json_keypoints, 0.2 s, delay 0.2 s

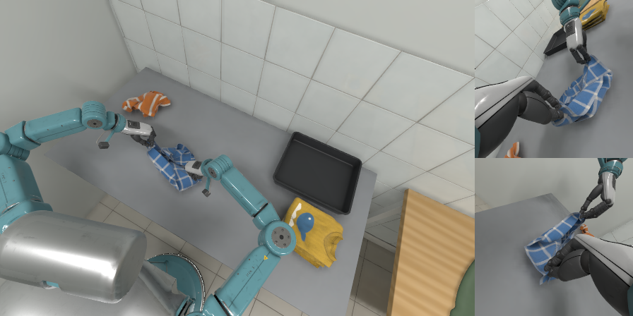R 516 28 858, 1 2 -100, 7 100 2, 0, tips 10 44 124, 22 46 124, 5 52 127. L 529 249 932, 2 -2 -100, -71 70 -3, 0, tips 17 -40 125, 21 -54 126, 2 -46 124. Base. Camera 250 -228 1692, 45 16 -88, 45 -89 7
{"right": {"points": [515.2, 26.5, 977.6, 515.7, 18.4, 857.5, 517.1, 38.3, 857.8], "thumb": [10.3, 44.2, 123.8], "index": [22.4, 46.1, 124.3], "middle": [5.3, 51.8, 126.9]}, "left": {"points": [526.0, 251.6, 1052.2, 521.6, 256.1, 931.9, 535.8, 242.0, 932.5], "thumb": [16.6, -40.4, 125.0], "index": [21.4, -54.3, 126.3], "middle": [2.5, -46.5, 124.3]}, "base": [0.0, 0.0, 0.000]}

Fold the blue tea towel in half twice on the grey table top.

{"right": {"points": [531.0, -11.3, 1021.7, 530.5, -16.0, 901.3, 534.5, 3.6, 902.2], "thumb": [17.8, 64.1, 115.3], "index": [19.3, 34.1, 118.9], "middle": [4.9, 42.0, 122.1]}, "left": {"points": [541.5, 250.6, 1078.1, 539.9, 252.5, 957.7, 554.3, 238.2, 959.0], "thumb": [18.3, -70.9, 110.5], "index": [19.6, -33.2, 116.5], "middle": [4.7, -39.4, 120.3]}}
